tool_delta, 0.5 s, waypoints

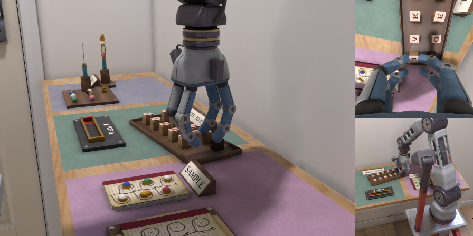R 36 238 659, -1 100 0, 85 0 52, 16, tips 18 -16 146, 18 16 145, -18 21 147, -18 -21 147. Camera 288, 0 30 95, 100 1 0

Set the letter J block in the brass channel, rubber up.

R619405481500499518485t500506498i500494498m500500500r500500500
